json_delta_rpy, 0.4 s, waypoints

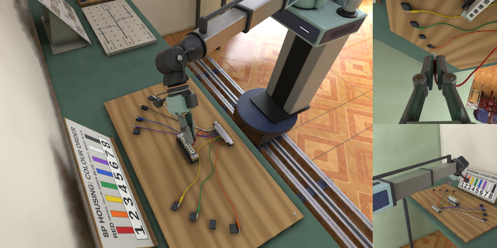R 882 408 152, 7 66 -75, -84 -37 -41, 5. Camera 1098 769 747, -30 -54 -78, -88 47 1

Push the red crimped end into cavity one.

{"arm": {"position": {"x": -10.2, "y": -28.1, "z": -51.2}, "rotation": {"roll": -5.0, "pitch": 23.0, "yaw": -22.7}, "grip": 0.00}}
